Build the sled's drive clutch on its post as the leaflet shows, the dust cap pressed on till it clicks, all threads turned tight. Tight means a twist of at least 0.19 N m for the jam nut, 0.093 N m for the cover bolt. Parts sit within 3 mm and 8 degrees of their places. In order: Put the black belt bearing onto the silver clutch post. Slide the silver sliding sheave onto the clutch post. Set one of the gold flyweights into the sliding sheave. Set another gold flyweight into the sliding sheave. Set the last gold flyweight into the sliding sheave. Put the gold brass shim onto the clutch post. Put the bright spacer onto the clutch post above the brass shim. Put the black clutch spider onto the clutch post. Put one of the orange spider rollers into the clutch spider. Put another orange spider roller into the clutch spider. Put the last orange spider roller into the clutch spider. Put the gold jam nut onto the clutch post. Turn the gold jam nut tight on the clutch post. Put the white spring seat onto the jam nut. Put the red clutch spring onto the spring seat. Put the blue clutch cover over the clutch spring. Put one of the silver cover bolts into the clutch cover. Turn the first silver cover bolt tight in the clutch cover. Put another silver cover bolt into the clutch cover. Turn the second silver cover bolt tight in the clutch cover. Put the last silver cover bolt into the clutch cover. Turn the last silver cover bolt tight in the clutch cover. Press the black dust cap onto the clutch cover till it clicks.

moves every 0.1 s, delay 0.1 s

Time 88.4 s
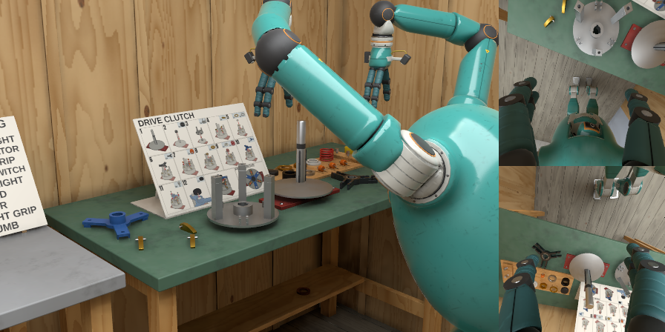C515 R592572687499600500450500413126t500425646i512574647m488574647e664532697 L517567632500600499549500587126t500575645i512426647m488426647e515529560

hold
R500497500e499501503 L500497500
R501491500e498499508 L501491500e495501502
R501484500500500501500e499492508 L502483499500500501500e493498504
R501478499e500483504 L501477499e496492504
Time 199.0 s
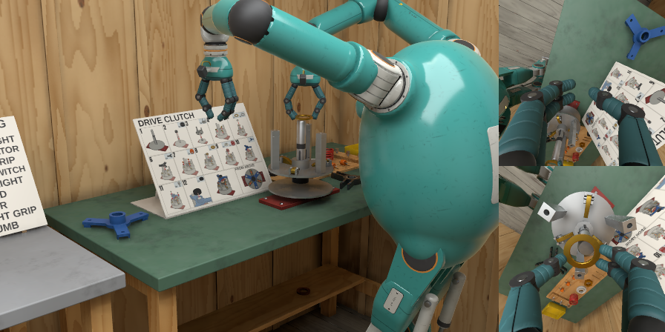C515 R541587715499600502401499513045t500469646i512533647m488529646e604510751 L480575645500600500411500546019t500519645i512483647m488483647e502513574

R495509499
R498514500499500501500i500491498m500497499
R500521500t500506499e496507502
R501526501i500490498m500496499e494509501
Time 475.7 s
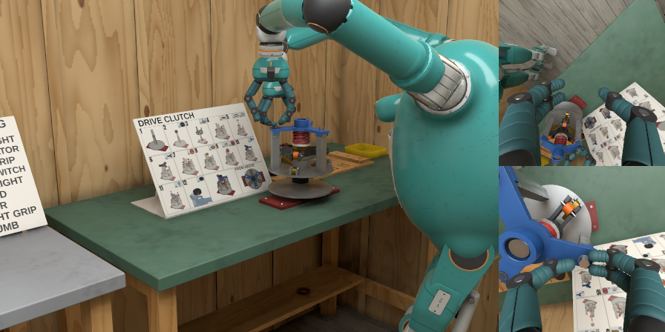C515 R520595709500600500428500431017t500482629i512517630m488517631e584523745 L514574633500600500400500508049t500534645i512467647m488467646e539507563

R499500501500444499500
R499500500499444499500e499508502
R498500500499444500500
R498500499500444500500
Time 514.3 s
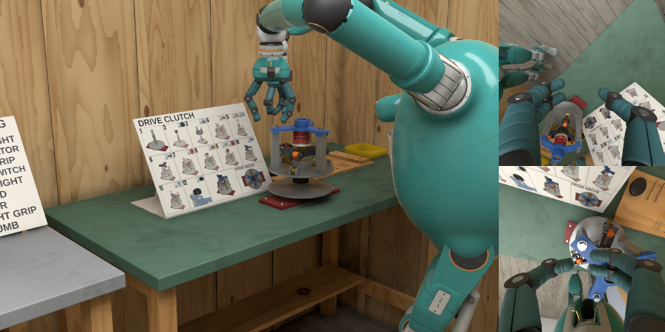C515 R521585707500600500551500586021t500480629i512519631m488518631e587506735 L514574633500600500400500508049t500534645i512467647m488467646e539507563

R500499500
R500500500
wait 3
Rt500496505i500504504m500504504
Rt500483514i500519514m500519514
Rt500462518i500539517m500540517
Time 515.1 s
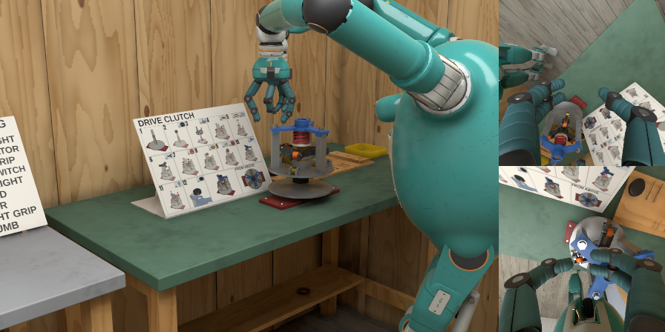C515 R521585707500600500551500586030t500476634i512523636m488523636e587505735 L514574633500600500400500508049t500534645i512467647m488467646e539507563

Rt500452512i500545512m500545512
Rt500463504i500538503m500538503
hold
Rt500491498i500510498m500510498
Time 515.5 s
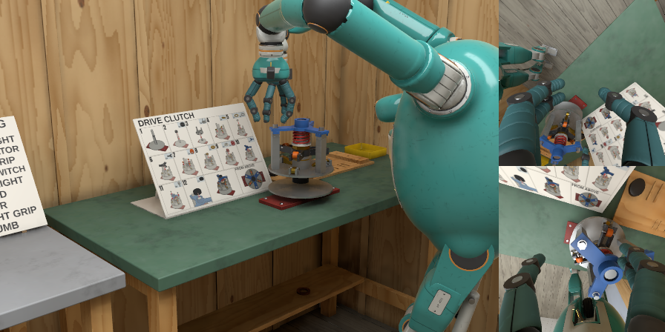C515 R521585707500600500551500586123t500430647i512570647m488570648e587506735 L514574633500600500400500508049t500534645i512467647m488467646e539507563

Rm500504499
Rt500497499
R500499503t500507500i500494500m500494500
R500498511500497500500t500512500i500488500m500488500
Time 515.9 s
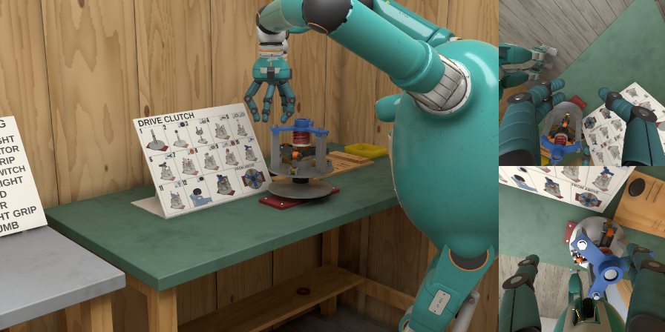C515 R521585708500600500551500586126t500427646i512572647m488572647e587505735 L514574633500600500400500508049t500534645i512467647m488467646e539507563

R499496522500494500500t500511500i500488500
R499494537500491500500t500509499i500489499m500490499
R499494549500488500500t500507500i500489500m500489500e510505522
R499497557499486500500t500506500i500489500m500489500e510509523
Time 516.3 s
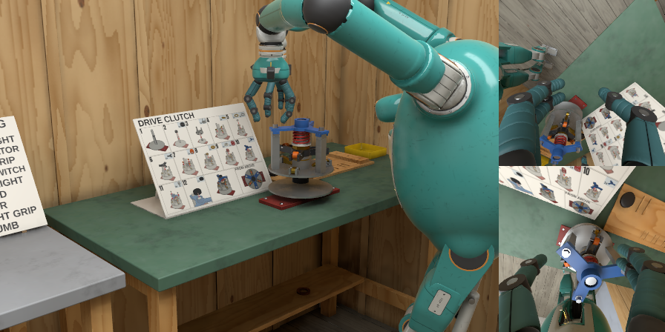C515 R521582723500600500539500592100t500440646i512557647m488558647e591507743 L514574633500600500400500508049t500534645i512467647m488467646e539508563

R498502560499485500500t500505500i500488500m500488500e509514523
R498509561500485500500t500506500i500488500m500488500e506518521
R499521558500485499500t500507500i500495500m500490500e501523519
R498530551500485500500t500508500i500495500m500495500
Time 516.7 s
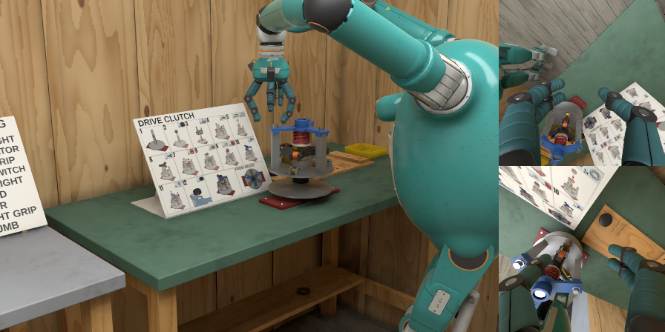C515 R520587750501600499517501598080t500447646i512544647m488544647e593515752 L514574633500600500400500508049t500534645i512467647m488467646e539507563

R498539544501485501500t500509500i500496500m500496500
R499548535501484501500t500509500m500498500
R500555526500484500500t500501500i500496500m500495500
R500559518500485500500i500499500m500499500e492536503
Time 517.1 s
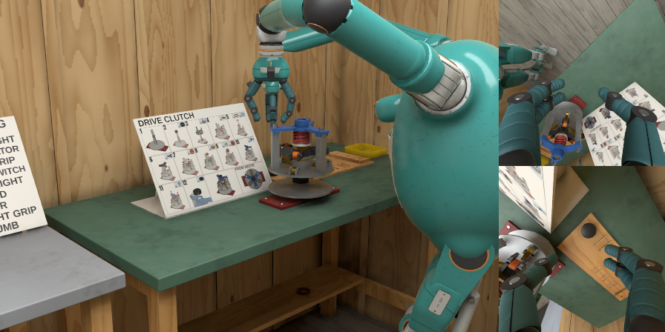C515 R520607766501600500494500600068t500456646i512541647m488541647e591530758 L514574633500600500400500508049t500534645i512467647m488467646e539508563

R499559512500486501500t500500499e492535499
R499555507500486501500t500510498i500493499m500494499e492535498
R500549503500488500500t500504500i500501500m500501500
R500536501500491500500t500502500i500501500
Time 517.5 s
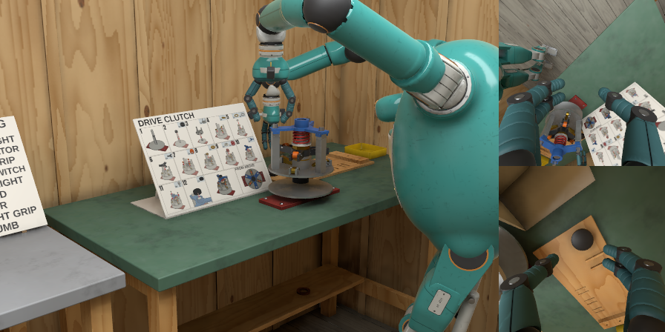C515 R520632769501600499473501596060t500460645i512537646m488537646e588546757 L514574633500600500400500508049t500534645i512467647m488467646e539507563

R499520501500495501500
R500508500
hold
R500500500
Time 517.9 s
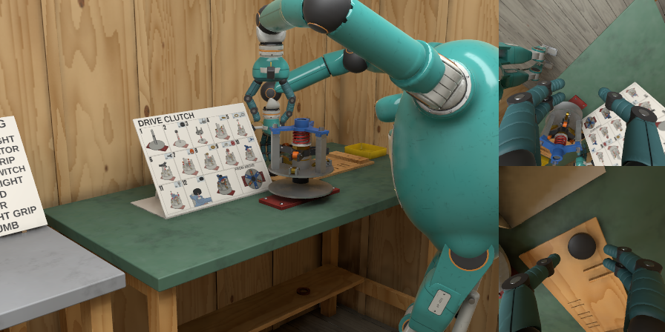C515 R519637770500600500469500595064t500459645i512540646m488540647e587550756 L514574633500600500400500508049t500534645i512467647m488467646e539507563

hold
R500502500t500501500i500499500m500499500
R499505500501500500500
R499511499
R499516499500499500500t500506500i500495500m500495500
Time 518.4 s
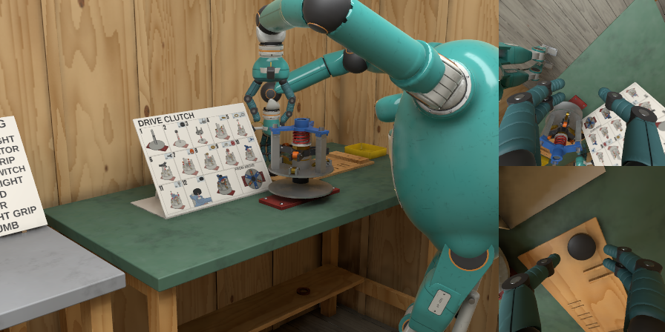C515 R519639770500600500469500595063t500459645i512540647m488540647e587552756 L514574633500600500400500508049t500534645i512467647m488467646e539507563

R499518500t500502500i500499500m500499500
R499515500t500501500m500499500
R499510500i500501500
R500504500
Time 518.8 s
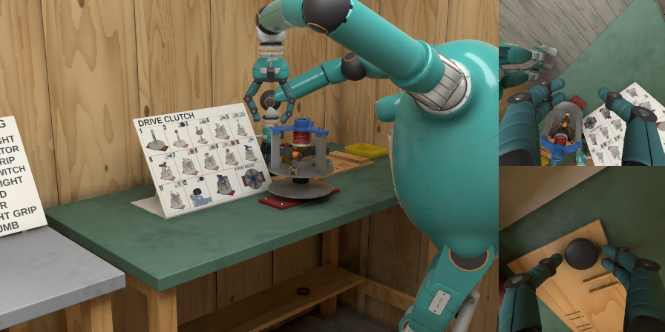C515 R519646770500600500468500595059t500462645i512538647m488538647e585557754 L514574633500600500400500508049t500534645i512467647m488467646e539507563

hold
hold
Rt500502500i500498500m500498500
Rt500510500i500490500m500490500
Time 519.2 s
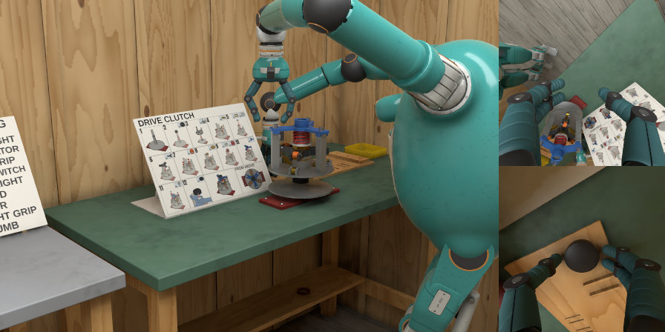C515 R519646769500600500468500595059t500461645i512538646m488538647e585557754 L514574633500600500400500508049t500534645i512467647m488467646e539507563

Rt500504500i500497500m500497500
R500501500t500512498i500490499m500490499
Rt500521494i500483496m500483496
Rt500525492i500479495m500479495
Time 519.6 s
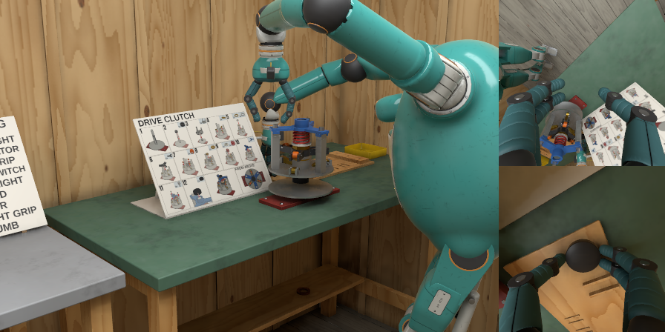C515 R519646770500600500468499595046t500469645i512532646m488532646e585557754 L514574633500600500400500508049t500534645i512467647m488467646e539507563

hold
Rt500524492i500479495m500479495
hold
Ri500480495
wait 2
R500494500
R500484500
R502467500e506470509
